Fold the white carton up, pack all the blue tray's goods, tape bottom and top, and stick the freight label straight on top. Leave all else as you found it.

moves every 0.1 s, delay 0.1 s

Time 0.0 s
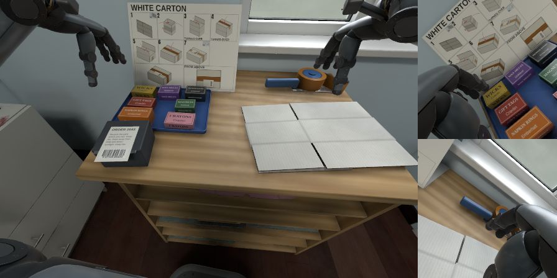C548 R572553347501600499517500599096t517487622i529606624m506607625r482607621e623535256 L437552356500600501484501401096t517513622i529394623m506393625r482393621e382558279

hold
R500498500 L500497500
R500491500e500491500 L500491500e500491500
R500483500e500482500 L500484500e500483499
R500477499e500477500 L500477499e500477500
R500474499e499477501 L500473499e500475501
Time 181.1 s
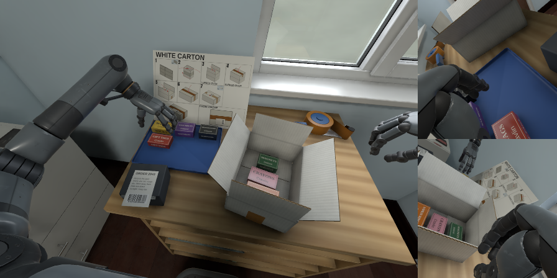C548 R601581311487598512427483567014t517532623i525561625m506562624r486562621e622585217 L451616369503600499402503520096t517515621i529393623m506392624r482392620e400579295

hold
hold
hold
L499504500
L499509500
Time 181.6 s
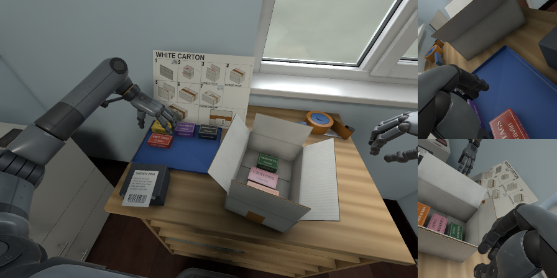C548 R601581311487598512427483567014t517532623i525561625m506562624r486562621e621585217 L451617369503600499402503520096t517515621i529393623m506392624r482392620e399580295

L500517500
L500524500500499500500
L500527499
L500527499e502506497
L500523499
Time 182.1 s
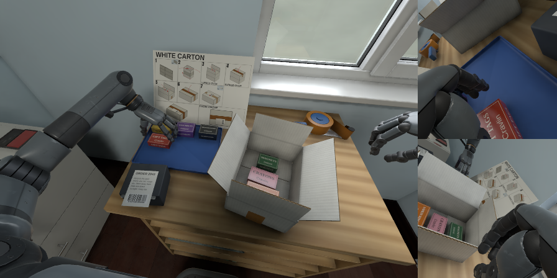C548 R601582311487598512427483567014t517532623i525561625m506562624r486562621e621585217 L451629369503600499402503520096t517515621i529393623m506392624r482392620e401584294

L500518499
L500512500
L500507500
hold
hold
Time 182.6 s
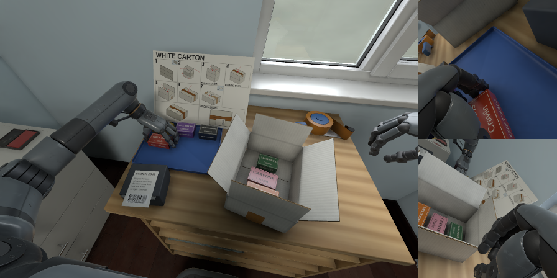C548 R601582311487598512427483567014t517532623i525561625m506562624r486562621e621586217 L451636369503600499402503520096t517515621i529393623m506392624r482392620e402586293

L500500500t500497501i500503501m500503501r500502501
Lt500492503i499508502m500508501r501507501
Lt500489502i499512501m500512500r501511501
Lt500499500i500503500m500512500r501512500
Lt500503499i500496499m500512500r501512500
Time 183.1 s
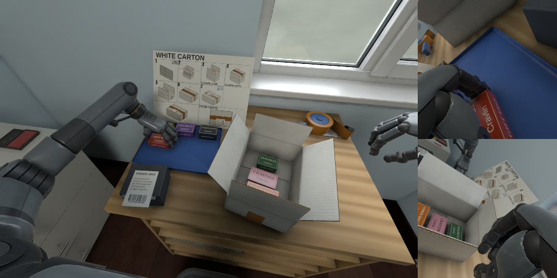C548 R601582311487598512427483567014t517532623i525561625m506562624r486562621e621586217 L451636369503600499402503520090t517509622i528402625m506403624r483403621e402586293

Lt500502500i500495500m500507501r501506500
Lt500481503i499507501m500499500r500501500
Lt501466504i499516502m500499500r500501500
Lt501461503i499518502m500504500
Lt501470502m500510500r500505500
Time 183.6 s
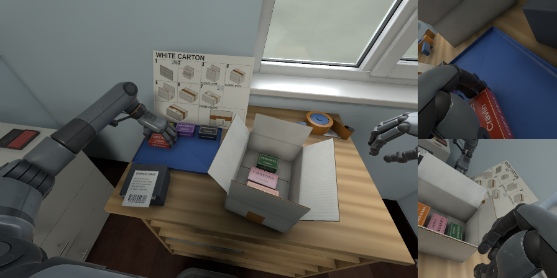C548 R601582311487598512427483567014t517532623i525561625m506562624r486562621e621586217 L451636369503600499402503520085t517504624i528402625m506403625r483405621e402586293

Lt501472501i499516502m500511500
hold
Li499515502
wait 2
L500494500
L500486500
L501473499
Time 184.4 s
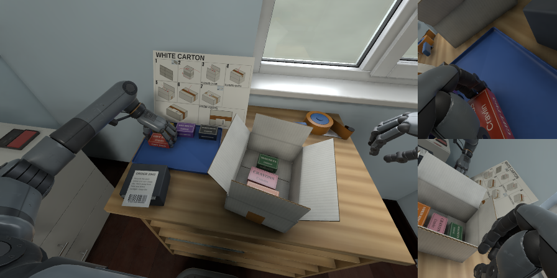C548 R601582311487598512427483567014t517532623i525561625m506562624r486562621e621586217 L451632369503600499402503520084t517504624i528403625m506404625r483405620e401585293

L504460498
L508448497
L510442496
L512440496
L514441495e499479510
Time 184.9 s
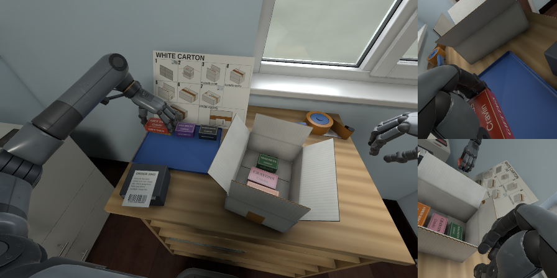C548 R601582311487598512427483567014t517532623i525561625m506562624r486562621e621586217 L455606367503600500402503520084t517504624i528403625m506404625r483404620e399577296

L519448492499501500500e501481510
L525457489
L533469485500502500500
L541479481500503499500
L549488478499503499500
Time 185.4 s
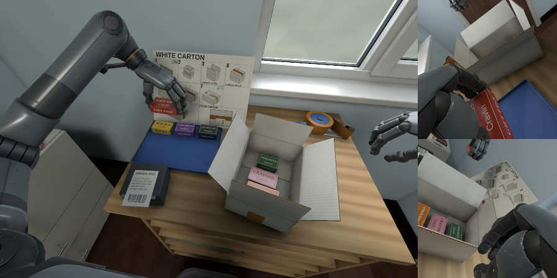C548 R601581311487598512427483567014t517532623i525561625m506562624r486562621e622585217 L471584360503600500403503522084t517504624i528403625m506404625r483404620e402570301

L554495476499503500500
L556499474500504500500
L557500474500504499500
L557500474500504499500
L557500474500504500500
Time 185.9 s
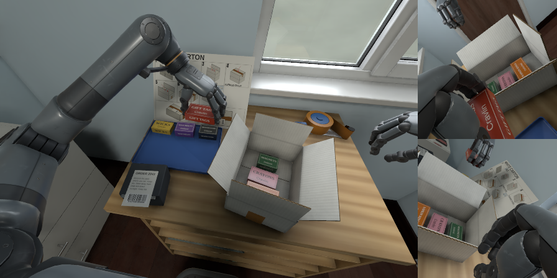C548 R601581311487598512427483567014t517532623i525561625m506562624r486562621e622585217 L502583346503600498404503529084t517504624i528403625m506404625r483404620e414573309

L557500474500503499500e531499515
L557500473500503499500t500472501i499514501r500507501
L555501474501504499500
L553503475501504499500
L547509478500503499500
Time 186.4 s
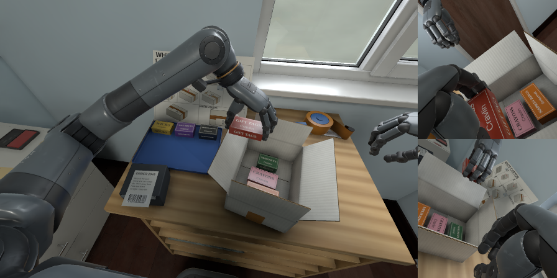C548 R601582311487598512427483567014t517532623i525561625m506562624r486562621e621585217 L532584332502600499407503536084t516504623i528404625m506404625r483404621e433573317

L540516482500502499500
L530525487500502499500
L521533491
L511542495
L504548498
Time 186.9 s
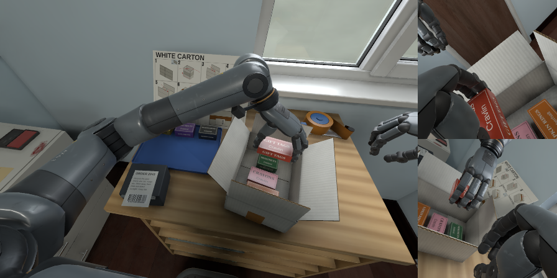C548 R601582311487598512427483567014t517532623i525561625m506562624r486562621e621585217 L547599326503600498408503538084t516504623i528404625m506404625r483404621e443579316

L501551499
L500551499
L499543500
L499534500
L499526500
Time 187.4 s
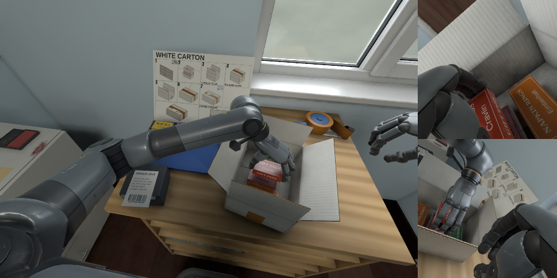C548 R601582311487598512427483567014t517532623i525561625m506562624r486562621e621585217 L548624325503600498408503538084t516504623i528404625m506404625r483404621e441589311

L500518500
L500511500
L500506500
hold
hold
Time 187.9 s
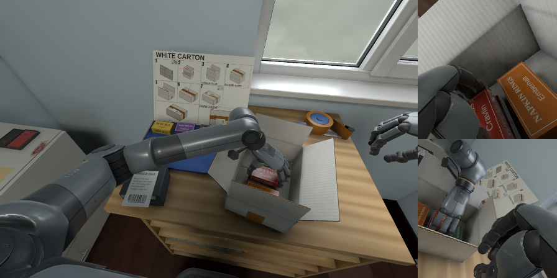C548 R601582311487598512427483567014t517532623i525561625m506562624r486562621e621585217 L548630325503600498408503538084t516504623i528404625m506404625r483404621e441591309

hold
Lt501473502i500514502
Lt501480502i500510502m500507500r500505501
Lt500493501i500504501m500502500r500502500
Lt500501500i500499500m500499500r500499500
Lm500499500r500499500
Lt500500501i500499500m500498500r500498500
Lt500500501i500498500m500497500r500497500
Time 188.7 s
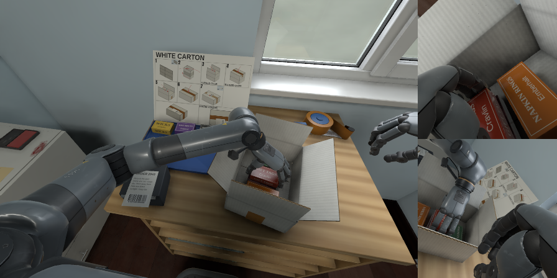C548 R601582311487598512427483567014t517532623i525561625m506562624r486562621e621585217 L548630325503600498408504538091t516509623i528401625m506402625r483402621e441591309

Lt500503500i500495500m500493500r500495500
Lt501505499i501493499m500491500r499491500
Li501494498m500494500
Lt501502499i500498499
L500499500r500499500
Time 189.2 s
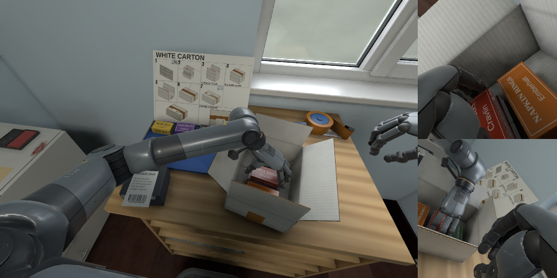C548 R601582311487598512427483567014t517532623i525561625m506562624r486562621e621585217 L548630325503600498408504538096t517514621i529396624m506393625r482393621e441591309

L500493500
L500483500i500496499
L500468500i500496499
L500455500
L500446500e503476513
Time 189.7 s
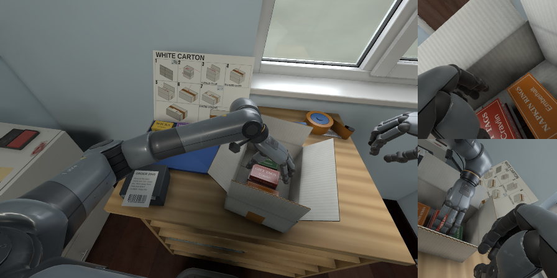C548 R601582311487598512427483567014t517532623i525561625m506562624r486562621e621585217 L548614325503600498408504538096t517513621i529395624m506393625r482393621e442586312

L499442501
L497444503500498501500
L494450505500495501500t500489502i500503501m500502500r500502500
L490460510500490500500t500487502i499509501m500508500r501508500
L485469515500486500500i499511501m500511500r501513500
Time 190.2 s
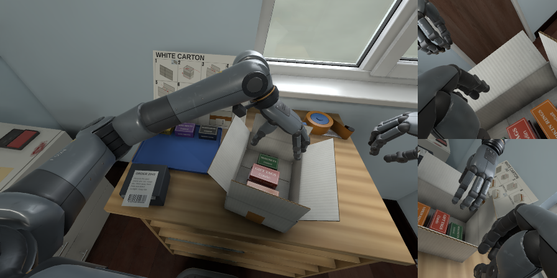C548 R601582311487598512427483567014t517532623i525561625m506562624r486562621e621585217 L545589328503600499405503530091t517505623i529399625m506396625r482396621e441574318

L479481520500481500500t500493501i499510500m500511500r501512500
L474489525500477500500t500494501i500498500m500499500r500505500
L472495527500475500500t500486501i500503501m500501500r500503500
L471498528500473500500t500499500i500502500m500504500r500502500
L471500528500472501500t500494500i500504500m500504500
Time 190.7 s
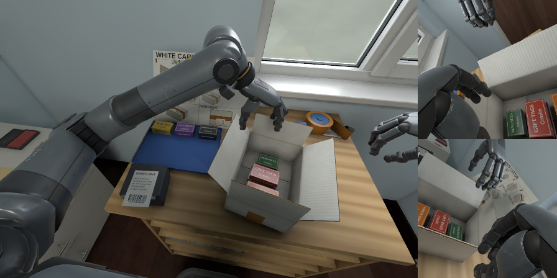C548 R601582311487598512427483567014t517532623i525561625m506562624r486562621e621585217 L531582341503600500401504487069t517492624i528408626m506405625r483407621e428573315

L471499528500473501500t500486499i500508500m500506500
L470498529500473500500t500504499i500499499m500502499
L470498529500473500500i500498499
L470499528500473501500m500499500
L471499529501472501500
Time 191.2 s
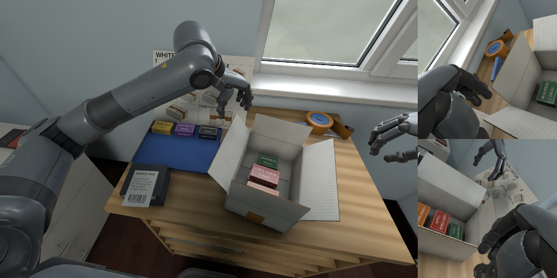C548 R601582311487598512427483567014t517532623i525561625m506562624r486562621e621585217 L515582357503600502420503440071t517496623i528409625m506409624r483408621e418572311

L471500529501472501500
L471500529500473501500
L471500528500474501500
L471501527500474501500
L472506525501476500500
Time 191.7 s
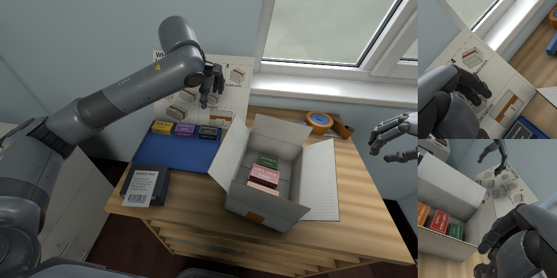C548 R601582311487598512427483567014t517532623i525561625m506562624r486562621e621585217 L499581372501600502461503408073t517497623i528408625m506408625r483408621e414570310

L474512523501480500500
L475521519500485501500
L476529516500489501500e490507492
L478538513500494500500e487510488
L479543510
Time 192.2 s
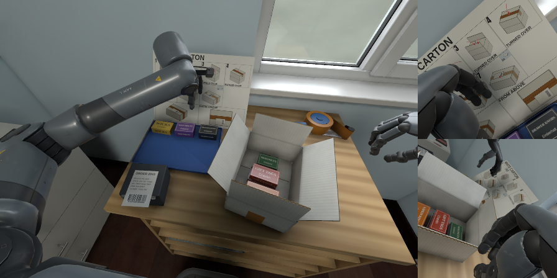C548 R601582311487598512427483567014t517532623i525561625m506562624r486562621e621586217 L484597383500600503486503401073t517497623i528408625m506408625r483408621e410574306

L480546507
L482543507
L487531505
L492520503
L497509501
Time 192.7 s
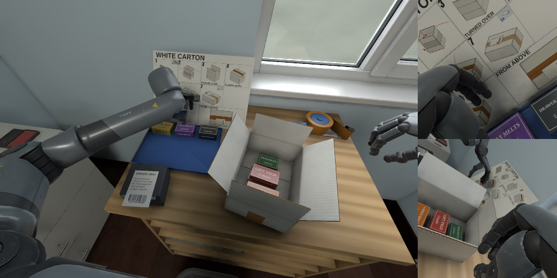C548 R601582311487598512427483567014t517532623i525561625m506562624r486562621e621586217 L477614386500600503486503401073t517497623i528408625m506408625r483408621e406580300

hold
hold
L500500500
L500501500
L500504500
L500508500500499500500
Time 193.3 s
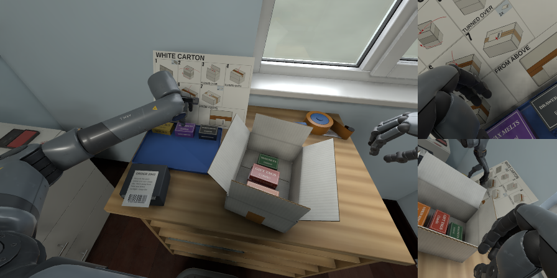C548 R601582311487598512427483567014t517532623i525561625m506562624r486562621e621586217 L477615386500600503486503401073t517497623i528408625m506408625r483408621e406581300

L499516500
L499524500
L499527500
L499526500501499500500
L499523500e501506497
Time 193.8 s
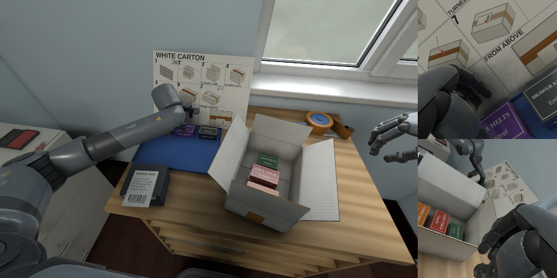C548 R601582311487598512427483567014t517532623i525561625m506562624r486562621e621585217 L477628386500600503487503401073t517497623i528408625m506408625r483408621e407586298

L500517500
L499511500500500500500
L500507499
hold
hold
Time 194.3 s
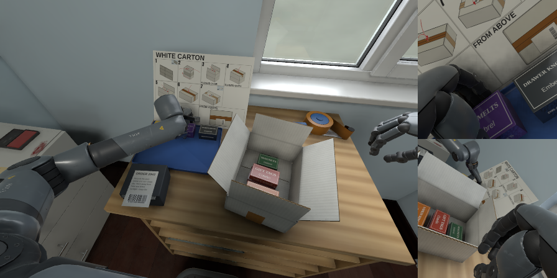C548 R601582311487598512427483567014t517532623i525561625m506562624r486562621e621585217 L477633386500600504487504401073t517497623i528408625m506408625r483408621e407587297

hold
Lt500492500i499506500m500506500r501506500
Lt500487500i499511500m500511500r501512500
Lt500486500i499512500m500512500r501512500
Lt500500501i499512500m500499500r501512500
Lt500497500i500501500m500499499r500501500
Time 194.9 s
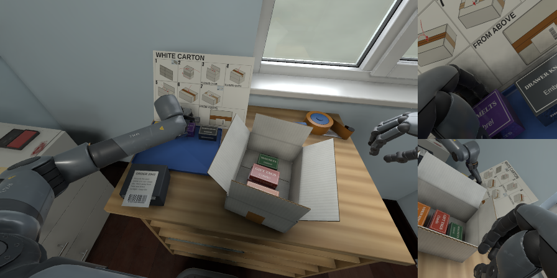C548 R601582311487598512427483567014t517532623i525561625m506562624r486562621e621585217 L477633386500600504487504401055t517489624i527419625m506415625r484420621e407587297

Lt501485498i500505499m500501499
Lt502473496i499509499m500507499r500496500
Lt502474495i499512498m500507499r500503500
Lt502474495i499517498m500509499
Lt502476495i498519498m500509499
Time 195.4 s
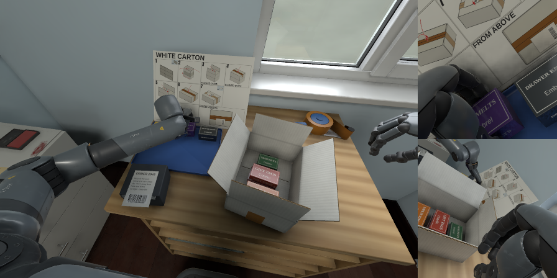C548 R601582311487598512427483567014t517532623i525561625m506562624r486562621e621585217 L477633386500600504487504401051t517484623i527417625m506416624r484417621e407587297

hold
hold
hold
L500495500
L500487499
L501472499
